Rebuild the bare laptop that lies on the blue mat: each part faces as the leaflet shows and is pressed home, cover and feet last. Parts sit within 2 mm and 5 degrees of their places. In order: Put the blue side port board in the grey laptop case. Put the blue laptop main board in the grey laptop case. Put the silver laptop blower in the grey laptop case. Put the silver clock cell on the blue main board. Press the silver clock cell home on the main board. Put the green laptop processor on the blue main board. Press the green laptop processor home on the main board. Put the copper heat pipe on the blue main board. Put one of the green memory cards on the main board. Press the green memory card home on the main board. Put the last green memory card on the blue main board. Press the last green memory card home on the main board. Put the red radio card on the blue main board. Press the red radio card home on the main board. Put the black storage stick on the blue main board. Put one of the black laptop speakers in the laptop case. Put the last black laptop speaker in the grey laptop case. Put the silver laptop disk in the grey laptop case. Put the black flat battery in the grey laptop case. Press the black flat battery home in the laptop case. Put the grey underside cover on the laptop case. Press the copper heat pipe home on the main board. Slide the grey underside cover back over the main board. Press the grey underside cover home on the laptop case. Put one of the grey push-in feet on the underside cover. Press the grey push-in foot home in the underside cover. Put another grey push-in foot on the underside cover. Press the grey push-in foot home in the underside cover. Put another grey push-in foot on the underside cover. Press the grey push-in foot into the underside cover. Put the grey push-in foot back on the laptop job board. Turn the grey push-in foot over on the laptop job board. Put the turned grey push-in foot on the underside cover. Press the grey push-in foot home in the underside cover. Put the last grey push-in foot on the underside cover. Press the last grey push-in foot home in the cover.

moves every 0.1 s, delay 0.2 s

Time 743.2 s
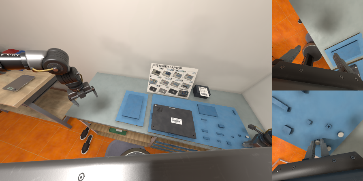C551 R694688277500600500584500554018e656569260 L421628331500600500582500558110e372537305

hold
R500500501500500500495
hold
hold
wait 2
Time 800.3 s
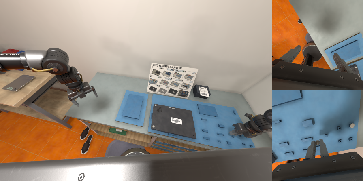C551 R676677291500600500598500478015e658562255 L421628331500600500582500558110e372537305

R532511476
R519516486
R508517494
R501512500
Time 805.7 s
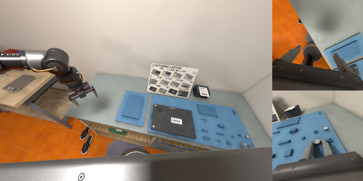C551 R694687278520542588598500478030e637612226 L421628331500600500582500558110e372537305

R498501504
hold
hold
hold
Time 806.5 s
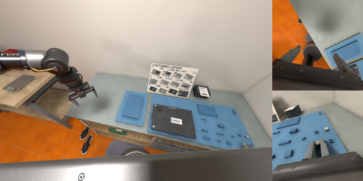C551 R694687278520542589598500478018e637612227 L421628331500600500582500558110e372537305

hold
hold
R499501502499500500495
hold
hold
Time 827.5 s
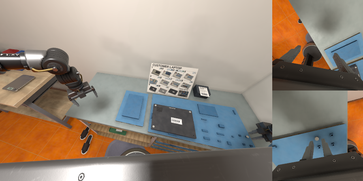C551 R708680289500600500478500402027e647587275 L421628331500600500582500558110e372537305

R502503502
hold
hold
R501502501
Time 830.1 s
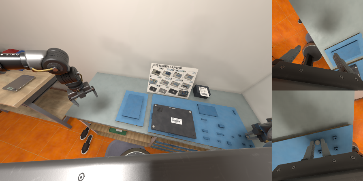C551 R708687289500600500478500402022e643595274 L421628331500600500582500558110e372537305

hold
hold
R501501501500500500495
hold
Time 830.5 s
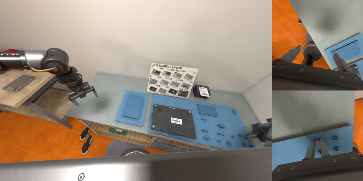C551 R708687289500600500478500402018e643596273 L421628331500600500582500558110e372537305

hold
hold
R502497502500500500497e506490498
R502491502e512478498
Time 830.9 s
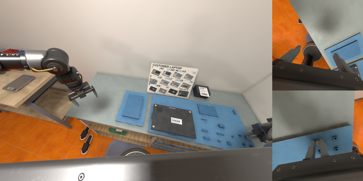C551 R708687289500600500478500402015e643595273 L421628331500600500582500558110e372537305

R499481502
R494476501
R487477502
R480485502
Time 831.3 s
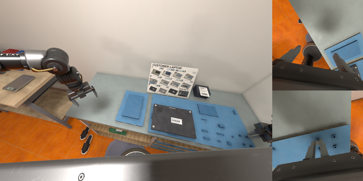C551 R708681289501600501477501403015e647588273 L421627331500600500582500558110e372537305

R473493502
R466498502
R459500502
R452501503
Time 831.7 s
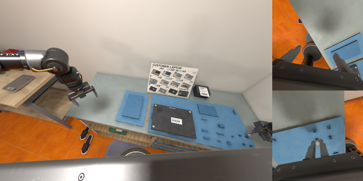C551 R699676290501600500478500403015e655571264 L421627331500600500582500558110e372537305

R444501502
R436501502
R432501502
R428502502
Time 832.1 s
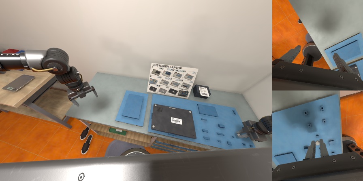C551 R679676290501600500478500403015e658562255 L421627331500600500582500558110e372537305

R426502502
R426501502
R430501502
R434501502
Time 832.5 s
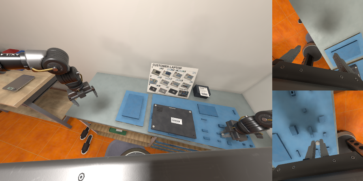C551 R651676291501600500477501403015e659559253 L421627331500600500582500558110e372537305

R440502502
R447502502
R455501502e494513518
R461501502
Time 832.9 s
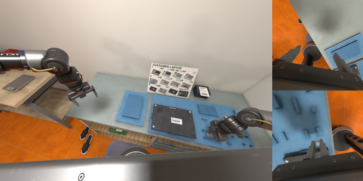C551 R625676291501600500477500403015e657565258 L421628331500600500582500558110e372537305

R469501502
R476502501
R484503501
R489504501
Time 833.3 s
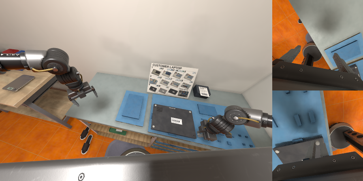C551 R611676291500600500477500403015e655571266 L421628331500600500582500558110e372537305

R495505500
R498505501
R500505501
R500505501
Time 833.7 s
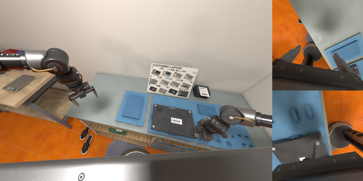C551 R607677291500600500477500403015e653574269 L421628331500600500582500558110e372537305

R500504501
R500503502
hold
hold
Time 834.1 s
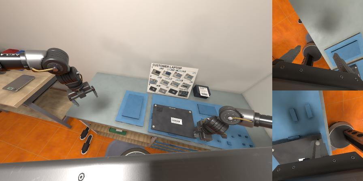C551 R607678291500600500477500403015e653575269 L421628331500600500582500558110e372537305

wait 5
R499501500
R498501500
hold
hold
hold
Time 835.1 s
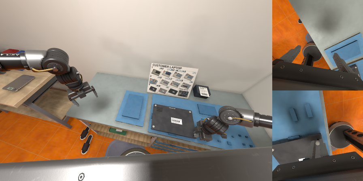C551 R607678291500600500478500403015e653575269 L421628331500600500582500558110e372537305

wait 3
R500506501
R501510500
R501511500
R501510500
R500509501
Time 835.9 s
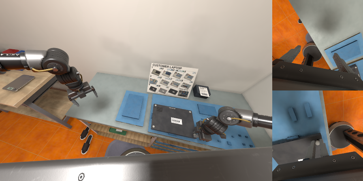C551 R607680291500600500477500403015e652576270 L421628331500600500582500558110e372537305

R500508501500500500506
hold
hold
hold
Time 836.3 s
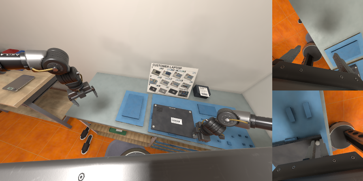C551 R607683291500600500477500403015e652578270 L421628331500600500582500558110e372537305

R500501501
R500497501
R500494501
R499494502
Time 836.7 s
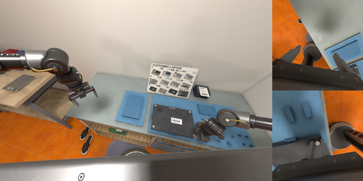C551 R607684290500600500477500403021e652578270 L421628331500600500582500558110e372537305

R499496502
hold
hold
hold
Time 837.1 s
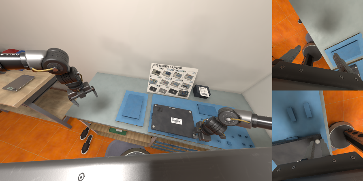C551 R607681291500600500477500403021e652577270 L421628331500600500582500558110e372537305

R500501501500500500479
hold
hold
hold
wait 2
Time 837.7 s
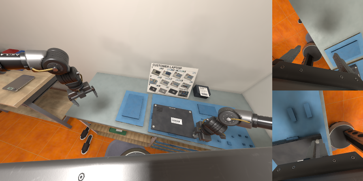C551 R607681291500600500477500403006e652577269 L421628331500600500582500558110e372537305

R500503501
R500506501
R499508501
R500509501
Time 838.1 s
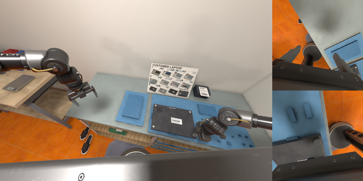C551 R607681291500600500477500403000e652577269 L421628331500600500582500558110e372537305

R500509501
R500512501
R500512502
R500513502
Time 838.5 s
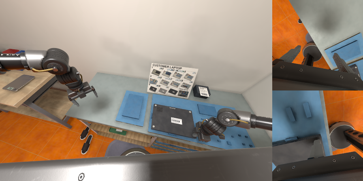C551 R607683291500600501477501403000e653578270 L421628331501600500582499558110e372537306

hold
hold
R500507502
R500501502
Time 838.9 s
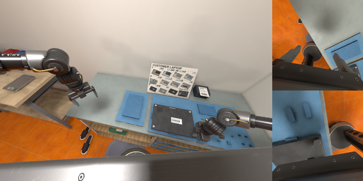C551 R608683292501600501477501403000e653578271 L421628332501600500582499558110e373538306

R500488502
R499474503500500500510
R497463504500500500507
R494462507500500500528
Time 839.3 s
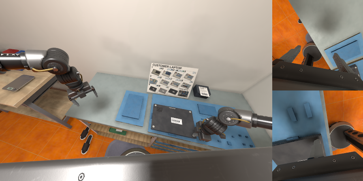C551 R607679291500600500477500403000e652577269 L421628331500600500582500558110e371537305

R493468510
R493477513499500500540
R493487515499500500540
R493495516499500500540
